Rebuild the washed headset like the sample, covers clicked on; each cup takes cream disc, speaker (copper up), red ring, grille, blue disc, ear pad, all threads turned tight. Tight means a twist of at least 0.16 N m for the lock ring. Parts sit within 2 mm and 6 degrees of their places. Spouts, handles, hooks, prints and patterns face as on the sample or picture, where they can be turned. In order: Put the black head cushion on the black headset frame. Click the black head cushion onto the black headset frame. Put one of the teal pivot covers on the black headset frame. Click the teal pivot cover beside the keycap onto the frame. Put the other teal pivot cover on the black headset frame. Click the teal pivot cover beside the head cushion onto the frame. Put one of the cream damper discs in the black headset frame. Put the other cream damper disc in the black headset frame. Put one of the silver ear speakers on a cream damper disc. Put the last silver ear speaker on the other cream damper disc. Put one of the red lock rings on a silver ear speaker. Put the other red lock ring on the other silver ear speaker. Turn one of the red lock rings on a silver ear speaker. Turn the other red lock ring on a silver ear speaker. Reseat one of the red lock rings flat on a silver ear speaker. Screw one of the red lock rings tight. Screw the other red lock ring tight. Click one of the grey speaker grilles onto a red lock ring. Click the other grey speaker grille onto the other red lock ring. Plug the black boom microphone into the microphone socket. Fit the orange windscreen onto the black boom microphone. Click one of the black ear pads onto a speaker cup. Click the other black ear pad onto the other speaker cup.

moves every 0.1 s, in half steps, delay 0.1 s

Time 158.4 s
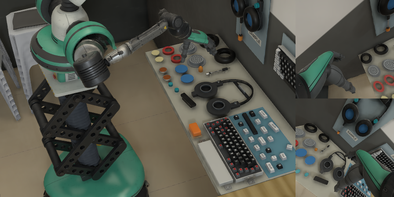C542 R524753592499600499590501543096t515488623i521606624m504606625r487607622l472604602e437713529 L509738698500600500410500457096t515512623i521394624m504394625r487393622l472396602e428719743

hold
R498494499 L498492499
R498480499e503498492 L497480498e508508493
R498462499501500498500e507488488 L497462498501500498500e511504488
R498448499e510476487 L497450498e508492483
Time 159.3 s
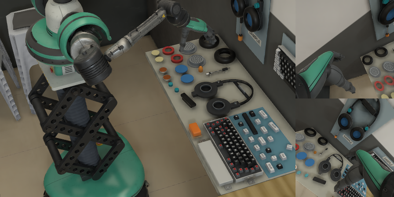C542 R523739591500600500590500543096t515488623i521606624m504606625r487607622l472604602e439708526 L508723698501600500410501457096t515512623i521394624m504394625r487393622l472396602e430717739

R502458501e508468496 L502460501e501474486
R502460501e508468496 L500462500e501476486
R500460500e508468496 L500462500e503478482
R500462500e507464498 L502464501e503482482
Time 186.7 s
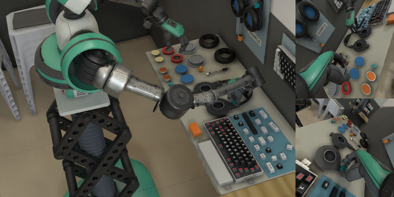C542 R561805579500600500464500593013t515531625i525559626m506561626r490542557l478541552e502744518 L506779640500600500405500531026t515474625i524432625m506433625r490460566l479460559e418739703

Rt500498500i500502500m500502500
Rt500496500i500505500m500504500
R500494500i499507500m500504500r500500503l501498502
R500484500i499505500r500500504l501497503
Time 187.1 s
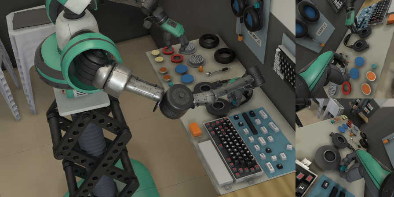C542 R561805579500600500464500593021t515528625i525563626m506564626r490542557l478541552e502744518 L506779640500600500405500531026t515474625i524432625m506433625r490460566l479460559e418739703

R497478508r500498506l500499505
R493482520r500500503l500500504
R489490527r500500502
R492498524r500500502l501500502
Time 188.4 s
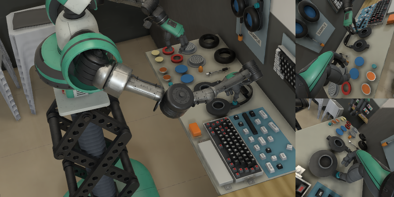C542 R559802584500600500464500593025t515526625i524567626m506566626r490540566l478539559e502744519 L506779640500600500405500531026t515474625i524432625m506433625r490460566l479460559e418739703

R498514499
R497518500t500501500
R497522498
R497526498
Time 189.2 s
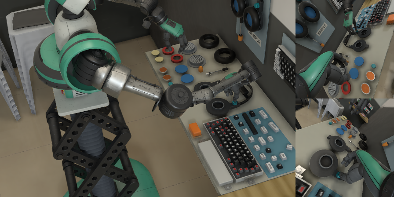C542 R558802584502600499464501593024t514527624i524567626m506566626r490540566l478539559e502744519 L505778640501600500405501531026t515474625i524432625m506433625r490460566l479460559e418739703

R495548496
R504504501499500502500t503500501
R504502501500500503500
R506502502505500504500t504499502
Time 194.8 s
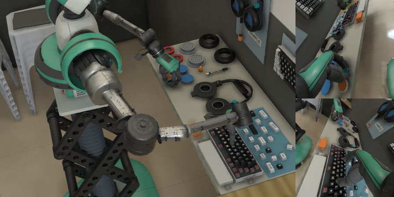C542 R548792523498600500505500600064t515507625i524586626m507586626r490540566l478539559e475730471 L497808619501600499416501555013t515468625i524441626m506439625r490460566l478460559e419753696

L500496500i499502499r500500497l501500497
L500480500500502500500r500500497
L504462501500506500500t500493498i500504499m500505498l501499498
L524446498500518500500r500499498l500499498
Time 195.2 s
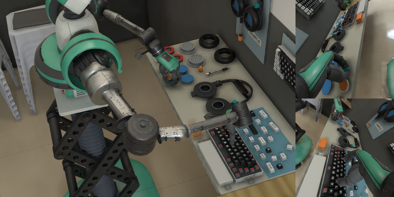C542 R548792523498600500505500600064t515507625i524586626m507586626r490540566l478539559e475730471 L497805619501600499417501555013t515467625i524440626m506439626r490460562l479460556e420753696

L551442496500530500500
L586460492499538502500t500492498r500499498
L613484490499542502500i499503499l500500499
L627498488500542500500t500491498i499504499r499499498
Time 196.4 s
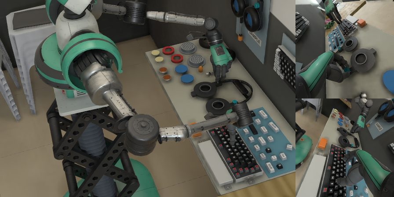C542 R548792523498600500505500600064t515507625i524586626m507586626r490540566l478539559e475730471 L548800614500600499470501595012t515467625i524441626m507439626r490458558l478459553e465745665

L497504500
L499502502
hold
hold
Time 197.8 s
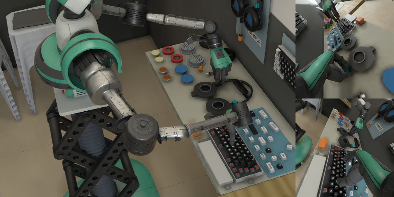C542 R548792523498600500505500600064t515507625i524586626m507586626r490540566l478539559e475730471 L548804614500600499471501596012t515467625i524441626m507439626r490458558l478459553e465746663

L500500500
hold
hold
hold
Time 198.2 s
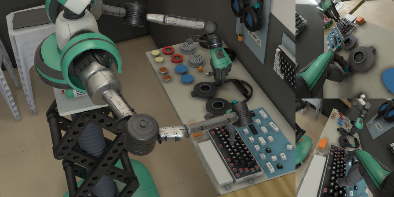C542 R548792523498600500505500600064t515507625i524586626m507586626r490540566l478539559e475730471 L548804614500600499471501596012t516467625i524441626m507440626r490458558l478459553e465746663

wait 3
L500498500t500496499i499502499m500502499
Lt500501500i500499500m500499500
hold
Lt500501500i500498500m500498500
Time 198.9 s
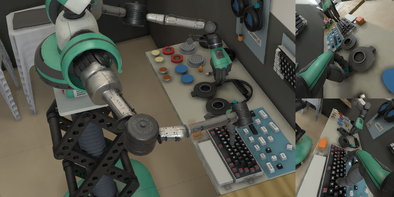C542 R548792523498600500505500600064t515507625i524586626m507586626r490540566l478539559e475730471 L548803614500600499471501596015t516469625i524440626m507438626r490458558l478459553e465746663

Lt500502500i500498500m500498500
Lt500503500i500496500m500497500
Lt500506500i500494500m500495500r500500502l501501502
L500492497t500504499m500496500l500501504
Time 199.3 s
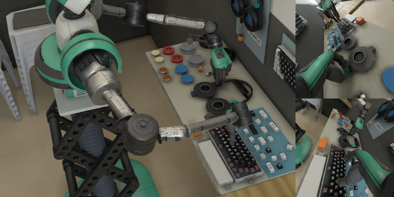C542 R548792523498600500505500600064t515507625i524586626m507586626r490540566l478539559e475730471 L548803614500600499471501596020t515471625i524437626m507436626r490458558l478459553e465746663

L500478493t500502499r500503504l500501503
L505472486r500502504
L510482477t500499500r500500503l501500502
L509496474m500501500r500499503
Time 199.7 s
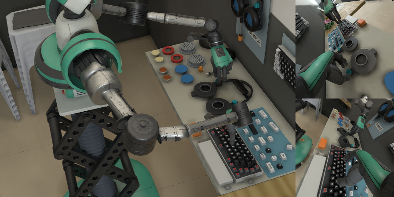C542 R548792523498600500505500600064t515507625i524586626m507586626r490540566l478539559e475730471 L549799611500600499471501596027t515474624i524433626m507433626r490460563l478461556e466745662

L505502484r500500502
Lr500500502l500500502
Lr500500501
Lr500500501
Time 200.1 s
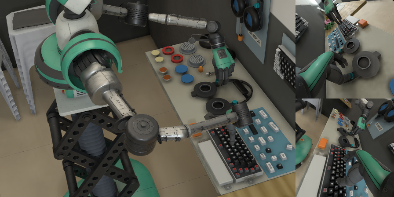C542 R548792523498600500505500600064t515507625i524586626m507586626r490540566l478539559e475730471 L550800609500600499471501596025t516473625i524433626m507433626r490459565l478461558e467744660

L498502499
L498506499
L498508499
L497510500
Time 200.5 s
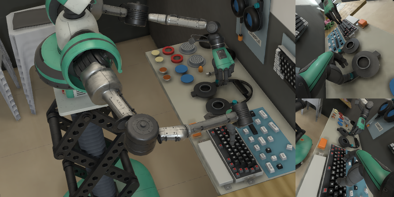C542 R548792523498600500505500600064t515507625i524586626m507586626r490540566l478539559e475730471 L549801609500600499471501596026t516473625i524433626m507433626r490459566l478461559e467745660

L497512500
L496518502t499500500
L496522502
L496526502t500499500
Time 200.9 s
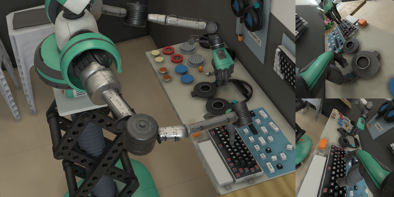C542 R548792523499600500505500600064t515507625i524586626m507586626r490540566l478539559e475730471 L549801609501600499471501596026t515474624i524433626m507433626r490459566l478461559e466745660

L498530503
L496534502
L496538502
L496542502
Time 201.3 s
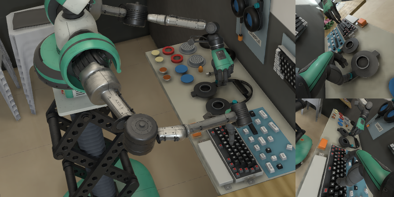C542 R548791523499600500505500600064t515507625i524586626m507586626r490540566l478539559e475730471 L549801609501600500471500596025t514473624i524433626m507433626r490459566l478461559e466745660

L495548504
L495552504
L504504501499500502500
R507504500
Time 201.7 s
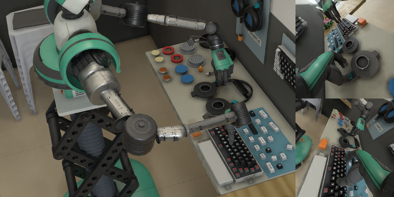C542 R547791523499600500505500600064t515507625i524586626m507586626r490540566l478539559e475730471 L549801609501600501471499596025t513473623i524433626m507433626r490459566l478461559e467745659

L507504500t503501501
Lt501500500
Lt499500500
Lt499500500
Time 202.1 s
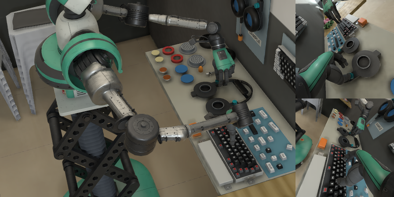C542 R548792523499600500505500600064t515507625i524586626m507586626r490540566l478539559e475730471 L549801609501600500471500596025t515473624i524433626m507433626r490459566l478461559e467745659

L498496503497500500500
L496478505497498500500
L484464515497492500500t500504500i500496499m500496499
L449470544500486500500t500510500i500491500m500490500
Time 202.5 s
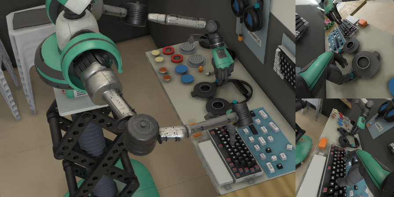C542 R549792523498600500505500600064t515507625i524586626m507586626r490540566l478539559e475730471 L548797610501600499469501595027t515474624i524432625m507433626r490459566l478461559e465745663

L417486573500482500500t500510500i500491500m500490500
L402496586499480502500e400516612
L399498587499480502500e394504603
L398500585499480502500e387494593
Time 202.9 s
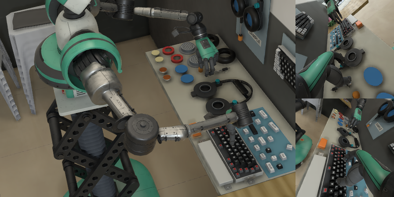C542 R548792523498600500505500600064t515507625i524586626m507586626r490540566l478539559e475730471 L532795624501600499457501590045t515483624i524423625m507423626r490459566l478461559e451748680

L398502585499480502500
L399500587499480502500
L399500587499480502500
L399500587499480502500
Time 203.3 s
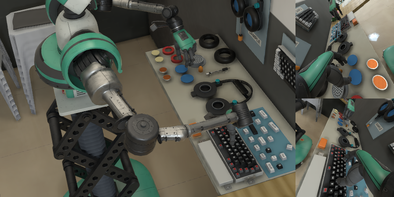C542 R548792523498600501505500600064t515507625i524586626m507586626r490540566l478539559e475730471 L512795642502600499445502583046t515484624i524423625m507423626r490459566l478461559e427746698

L400502585500480503500
L404504583500480503500
L417512573499482502500
L444532548500484500500
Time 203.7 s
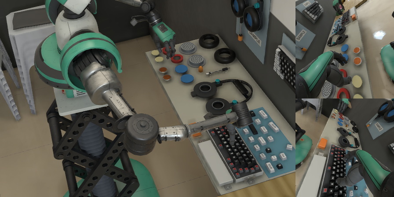C542 R548792523498600501505500600064t515507625i524586626m507586626r490540566l478539559e475730471 L491796660501600499433502574046t515484624i524423625m507423626r490459566l478461559e402731707

L472542524500488500500
L491534508
L499518504500496503500
hold
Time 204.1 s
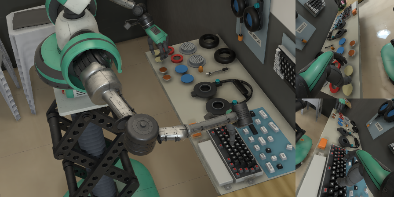C542 R548792523498600500505500600064t515507625i524586626m507586626r490540566l478539559e475730471 L486803665501600498428502569046t515484624i524423625m507423626r490459566l478461559e395725708

L500500500500500500500
hold
hold
hold
L502508497502498501500
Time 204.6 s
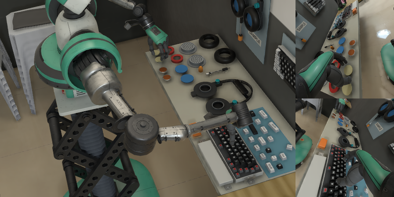C542 R548792523498600500505500600064t515507625i524586626m507586626r490540566l478539559e475730471 L486803665501600498427502569046t515484624i524423625m507423626r490459566l478461559e395725708

L505514496
L504518498
L500518500
hold
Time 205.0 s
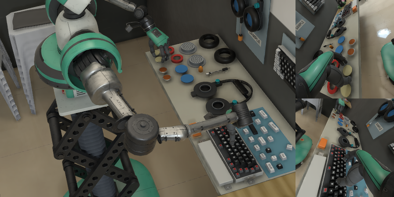C542 R548792523498600500505500600064t515507625i524586626m507586626r490540566l478539559e475730471 L487806664500600499427501568046t515484624i524423625m507423626r490459566l478461559e396727708

hold
L501500498
Lt500494500i500505500m500506500
hold
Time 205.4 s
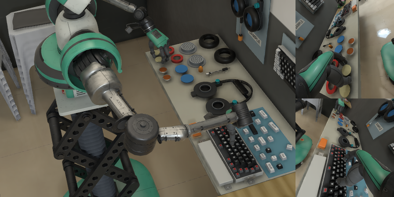C542 R548792523498600500505500600064t515507625i524586626m507586626r490540566l478539559e475730471 L487807664501600499427501568046t515483624i524423625m507423626r490459566l478461559e397728708

Li500505500m500506500
Lt500496500i500505500m500506500
Lt500501500i500505500m500501500
Lt500499500i499501500m500502499
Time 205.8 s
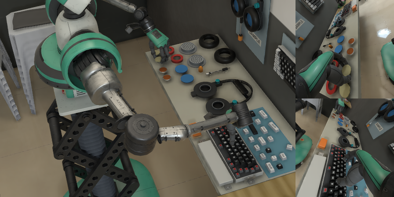C542 R548792523498600500505500600064t515507625i524586626m507586626r490540566l478539559e475730471 L487807664501600499427501568035t515480625i524429626m507429626r490459566l478461559e397728708

L499502502t501493499i499501500m500503499r500500499
Lt501490498i499502499m499504498r500500497l501500497
L500500500t501492499i500502499m500503499
Lt500492499i500504499m500504499r500500497
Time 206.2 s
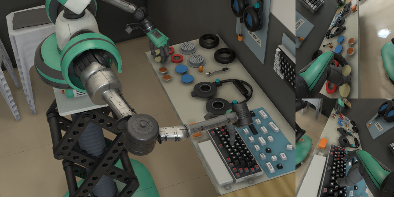C542 R548792523498600500505500600064t515507625i524586626m507586626r490540566l478539559e475730471 L486807664501600499427501568034t515479624i524429625m506429625r490459563l479461557e397728708

Lt500493499m500505499r500500497l500500498
Ll500500498
Lr500500497l500499498
hold
hold
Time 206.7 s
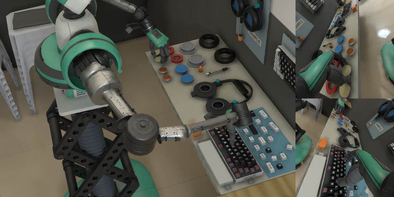C542 R548792523498600500505500600064t515507625i524586626m507586626r490540566l478539559e475730471 L487807664501600499427501568034t515479625i524430625m506430625r490459559l479460554e397728708

L500480500m500504499r500499499l500499499
L501460496
L513446480
L530444457
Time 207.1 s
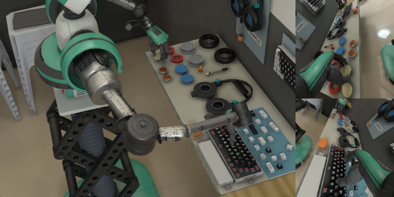C542 R548792523498600500505500600064t515507625i524586626m507586626r490540566l478539559e475730471 L487801663501600499427501568034t515479625i524430625m506430626r490459559l478459553e396726708

L550464427502500501500e549546495
L564486406
L571498396
L571500393t500492499
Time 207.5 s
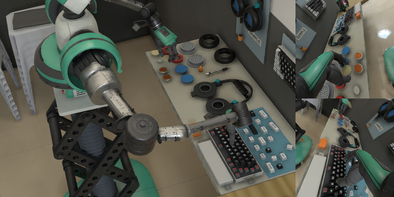C542 R548792523498600500505500600064t515507625i524586626m507586626r490540566l478539559e475730471 L499796645500600500427500568034t515479625i524430625m506430626r490459559l478459553e411739704

L571500393t500491498r499499499l500500499
L569500392t500490498i499504499m500505499r499499498
L571498393
L571500393l500500499
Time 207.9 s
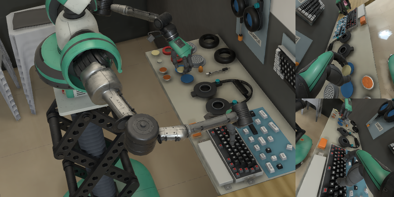C542 R548792523498600500505500600064t515507625i524586626m507586626r490540566l478539559e475730471 L512796625499600500427500568034t515478624i524430625m507429626r490458557l478459552e426750696

L570500395m500506498r500499499
L570500395
L570500395
L570500395e579496409
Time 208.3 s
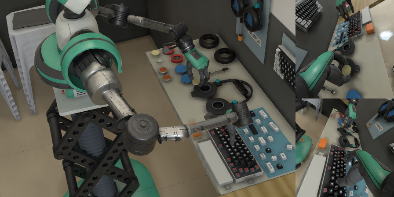C542 R548792523498600500505500600064t515507625i524586626m507586626r490540566l478539559e475730471 L529796600499600500427500568034t515479624i524430625m507430626r490457556l478459551e450756674

L570500395e573486404
L568502401
L551514426
L531528456
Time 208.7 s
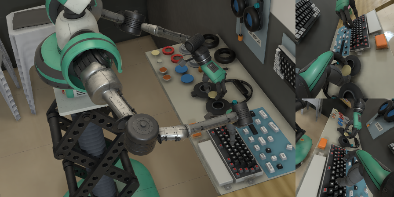C542 R548792523498600500505500600064t515507625i524586626m507586626r490540566l478539559e475730471 L541796581499600500427499568034t515479624i524430625m507430626r490457556l478459551e461753658

L513528482
L504518498
hold
hold
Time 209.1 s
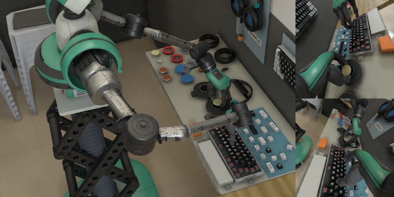C542 R548792523498600500505500600064t515507625i524586626m507586626r490540566l478539559e475730471 L544801577500600500427500568034t515479624i524430625m507430626r490457556l478459551e464753651

L500500500
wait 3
L500502500
L500504497
L499508494498500499500
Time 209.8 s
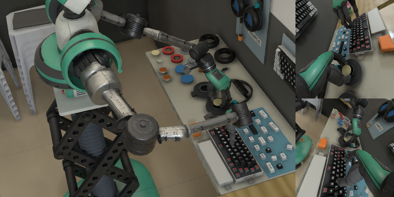C542 R548792523498600500505500600064t515507625i524586626m507586626r490540566l478539559e475730471 L544801577500600499427500568034t515479624i524430625m507430626r490457556l478459551e464754651

L500510497
L500510500
L499498502
L499498502
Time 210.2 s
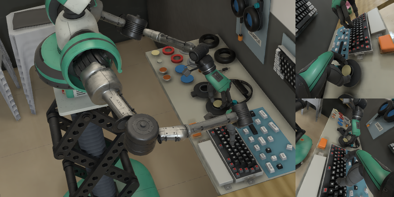C542 R548792523498600500505500600064t515507625i524586626m507586626r490540566l478539559e475730471 L544802577501600499427502568034t514479624i524430625m507430625r490457556l478459551e463754650

hold
hold
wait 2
L500498500t501493499i500503500m499504499
Lt500497500i500501500m500501500
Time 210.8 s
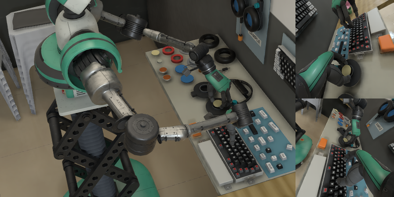C542 R548792523498600500505500600064t515507625i524586626m507586626r490540566l478539559e475730471 L544802577501600499427501568034t514479624i524430625m507430625r490457556l478459551e463754651

Lt500501500i500499500m500499500
L499498502t500501500i500499500
Lt500502500i500498500m500498500
Lt500502500i500497500m500498500
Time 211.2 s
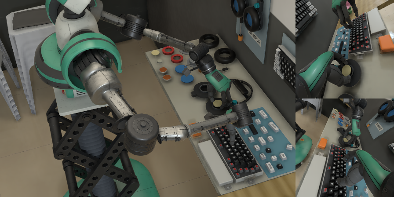C542 R548792523498600500505500600064t515507625i524586626m507586626r490540566l478539559e475730471 L544802577500600499427501568037t514480625i524429625m507428626r490457556l478459551e463754651

Lt500504500i500496500m500496500
Lt500502500i500496500m500496500r500502503l500500501
Lr500501503l501503503
Lr500502507l501502505
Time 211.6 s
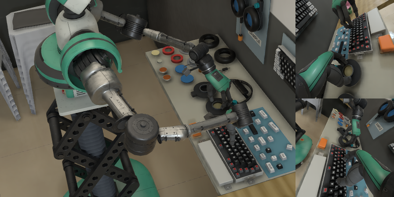C542 R548792523498600500505500600064t515507625i524586626m507586626r490540566l478539559e475730471 L544802577500600499427501568044t514484625i524425625m507425626r490458557l478459552e463754651

L500498500i500499500l501501503
L500482500r500500504l500500502
L499464502t501500500i500499500m500499500r500500502l500500502
L481464531r500500502
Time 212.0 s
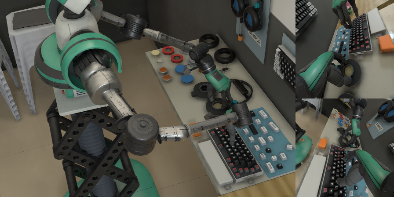C542 R548792523498600500505500600064t515507625i524586626m507586626r490540566l478539559e475730471 L544801577500600499427501568045t514484625i524423625m507423626r490459564l478461556e463754651

L458476569500498500500l501500502
L440490595l501500502
L435496606
L432500609500498503500
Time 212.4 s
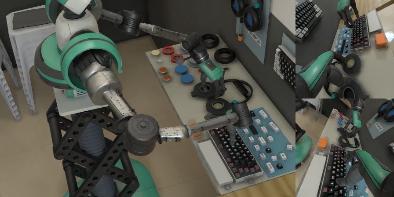C542 R548792523498600501505500600064t515507625i524586626m507586626r490540566l478539559e475730471 L535795591501600499426502567046t515484625i524423625m507422626r490459566l479461559e454756669

L432500609
L431500608502498501500e418484591
L431502608502498501500
L432502606500498503500
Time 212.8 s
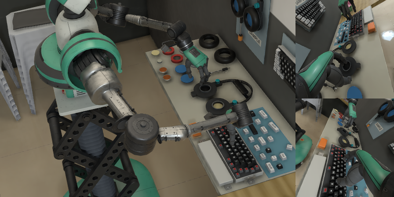C542 R548792523498600501505500600064t515507625i524586626m507586626r490540566l478539559e475730471 L523795611501600499425501566046t515484625i524423625m507422626r490459566l479461559e441755683

L432500606499498502500
L433500608499498502500
L432500609500498503500
L432500606500498503500
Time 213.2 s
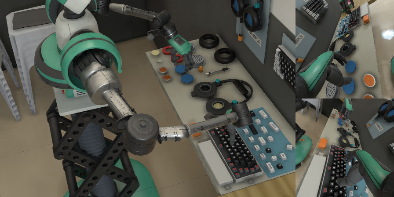C542 R548792523498600501505500600064t515507625i524586626m507586626r490540566l478539559e475730471 L508795636501600499424501565046t515484625i524423625m507422626r490459566l479461559e417744701

L432500606502498501500
L435500606500498500500
L435500606499498502500
L436502604500498503500
